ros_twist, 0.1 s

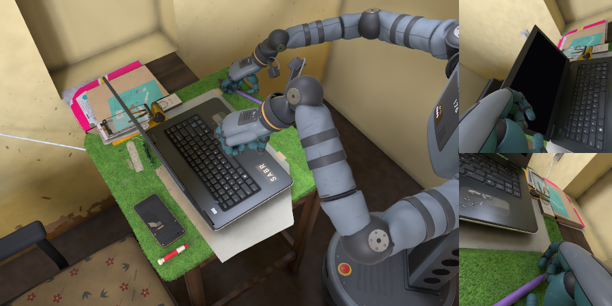R 599 -260 -4, 0 0 -100, 98 21 1, 27, tips 16 18 106, 16 76 107, 6 44 74, -10 40 66, -21 39 60. L 528 146 259, 0 0 -100, -100 0 0, 12, tips 18 -28 107, 18 -66 108, 6 -44 74, -10 -40 66, -21 -39 60. Camera 449 668 959, 12 -58 -80, -98 -19 0

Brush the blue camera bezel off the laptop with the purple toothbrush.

right_twist: {linear: {x: 0.000, y: 0.000, z: 0.000}, angular: {x: 0.00, y: 0.00, z: 0.00}}
right_gripper: {position: 0.023}
right_thumb: {thumb_x: 0.012, thumb_y: 0.037, thumb_z: 0.000}
right_index: {index_x: 0.012, index_y: -0.045, index_z: 0.002}
right_middle: {middle_x: 0.000, middle_y: 0.000, middle_z: 0.000}
right_ring: {ring_x: 0.000, ring_y: 0.000, ring_z: 0.000}
right_little: {little_x: 0.000, little_y: 0.000, little_z: 0.000}
left_twist: {linear: {x: 0.000, y: 0.000, z: 0.000}, angular: {x: 0.00, y: 0.00, z: 0.00}}
left_gripper: {position: 0.012}
left_thumb: {thumb_x: 0.000, thumb_y: 0.000, thumb_z: 0.000}
left_index: {index_x: 0.000, index_y: 0.000, index_z: 0.000}
left_middle: {middle_x: 0.000, middle_y: 0.000, middle_z: 0.000}
left_ring: {ring_x: 0.000, ring_y: 0.000, ring_z: 0.000}
left_little: {little_x: 0.000, little_y: 0.000, little_z: 0.000}
